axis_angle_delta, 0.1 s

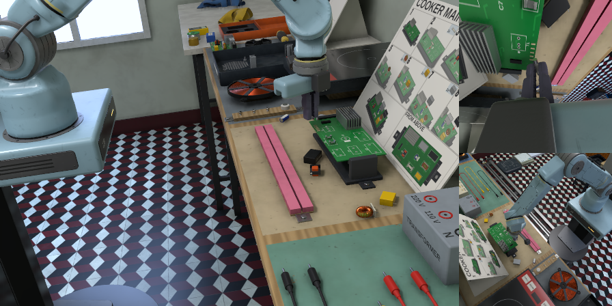R 625 -85 79, 0 1 -100, -93 -36 0, 5. Camera 383 -993 469, 6 89 -45, 99 -12 -10

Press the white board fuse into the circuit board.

position: 1.1 -5.1 0.5; rotation: 0.00 0.00 -1.00 14.5; gripper: 0.0
